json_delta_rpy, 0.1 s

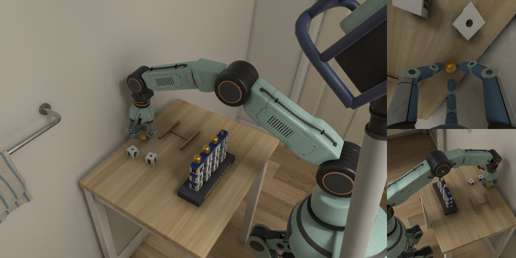R 648 -45 37, 7 -1 -100, 99 -14 7, 37, tips 0 -26 146, 23 13 146, -23 13 146. Base. Camera 101 727 880, 30 -69 -66, -91 -42 3

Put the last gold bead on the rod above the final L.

{"arm": {"position": {"x": 0.5, "y": -0.2, "z": -2.6}}}
